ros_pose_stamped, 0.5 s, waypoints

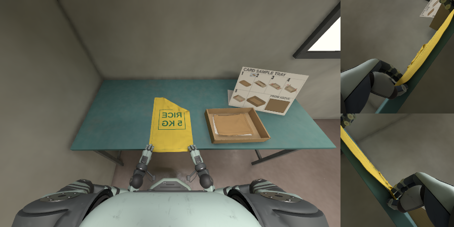R 365 -128 805, 74 17 -65, 61 23 76, 11, tips 12 24 105, 18 49 105, 3 47 106, -11 49 102. L 365 119 802, 75 -15 -65, -61 23 -76, 15, tips 14 -26 104, 18 -52 105, 4 -56 104, -11 -51 102. Base. Head 0 55. Camera 124 0 1550, 57 0 -82, 0 -100 0
right_pose: {position: {x: 0.3648, y: -0.1276, z: 0.8049}, orientation: {x: 0.534, y: 0.734, z: 0.315, w: 0.278}}
right_gripper: {position: 0.0113}
right_thumb: {thumb_x: 0.0122, thumb_y: 0.0241, thumb_z: 0.1045}
right_index: {index_x: 0.0177, index_y: 0.0489, index_z: 0.1055}
right_middle: {middle_x: 0.0033, middle_y: 0.0472, middle_z: 0.1057}
right_ring: {ring_x: -0.0106, ring_y: 0.0485, ring_z: 0.1023}
left_pose: {position: {x: 0.3651, y: 0.1191, z: 0.8017}, orientation: {x: -0.538, y: 0.731, z: -0.311, w: 0.281}}
left_gripper: {position: 0.0154}
left_thumb: {thumb_x: 0.0137, thumb_y: -0.0259, thumb_z: 0.1036}
left_index: {index_x: 0.0177, index_y: -0.0519, index_z: 0.1047}
left_middle: {middle_x: 0.0038, middle_y: -0.0558, middle_z: 0.1043}
left_ring: {ring_x: -0.0108, ring_y: -0.0514, ring_z: 0.1025}
base: {forward: 0.0000, left: 0.0000, turn_left: 0.000}
head: {pan: 0.000, tilt: 0.959}

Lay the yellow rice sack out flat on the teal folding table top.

right_pose: {position: {x: 0.3615, y: -0.1264, z: 0.8099}, orientation: {x: 0.532, y: 0.731, z: 0.320, w: 0.283}}
right_gripper: {position: 0.0024}
right_thumb: {thumb_x: 0.0123, thumb_y: 0.0236, thumb_z: 0.1045}
right_index: {index_x: 0.0178, index_y: 0.0386, index_z: 0.1039}
right_middle: {middle_x: 0.0033, middle_y: 0.0380, middle_z: 0.1050}
right_ring: {ring_x: -0.0107, ring_y: 0.0380, ring_z: 0.1024}
left_pose: {position: {x: 0.3628, y: 0.1179, z: 0.8080}, orientation: {x: -0.536, y: 0.728, z: -0.318, w: 0.286}}
left_gripper: {position: 0.0103}
left_thumb: {thumb_x: 0.0137, thumb_y: -0.0299, thumb_z: 0.1026}
left_index: {index_x: 0.0178, index_y: -0.0501, index_z: 0.1039}
left_middle: {middle_x: 0.0038, middle_y: -0.0540, middle_z: 0.1043}
left_ring: {ring_x: -0.0108, ring_y: -0.0494, ring_z: 0.1025}
base: {forward: 0.0003, left: 0.0000, turn_left: 0.000}
